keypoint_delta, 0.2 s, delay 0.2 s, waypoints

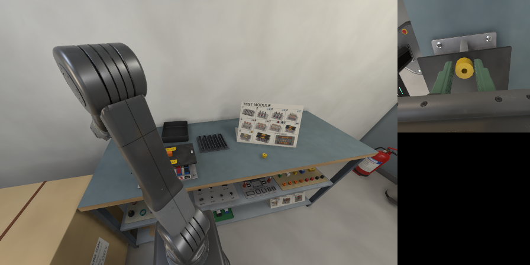R -328 526 464, 0 100 0, -15 0 99, 32. Base. Head -11 38. Camera 684, 0 62 79, 100 0 0

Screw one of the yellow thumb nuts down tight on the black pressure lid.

R500500500537500526462500475 B500500500
